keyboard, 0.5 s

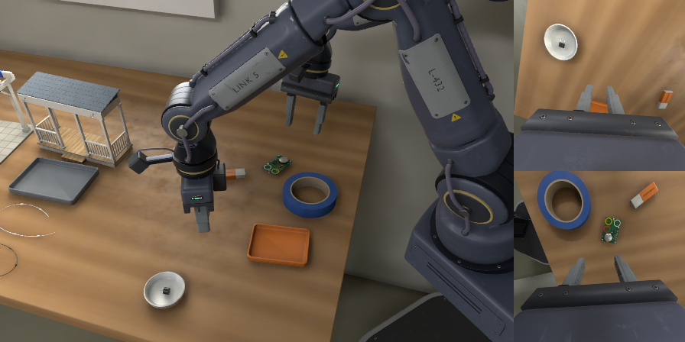R 95 584 816, -10 99 -13, -91 -4 41, 56. L -101 587 541, 0 100 1, -9 -1 100, 26. Camera 676, -1 66 75, 100 1 0

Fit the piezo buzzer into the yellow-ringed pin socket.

R> a34 f39 s14 k4 e14 L> a47 f35 s81 e14
